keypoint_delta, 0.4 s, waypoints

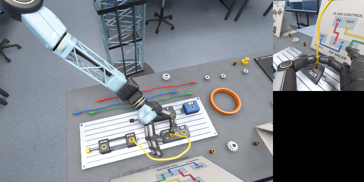R 136 681 178, 68 34 -65, -69 0 -72, 4, tips 0 -18 160, 30 95 176, 0 10 159, -30 95 176. Base. Camera 781, -1 86 51, 100 2 0

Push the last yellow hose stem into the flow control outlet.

R499510500497499498503499504t500521486i500500500m500472479 B500500500
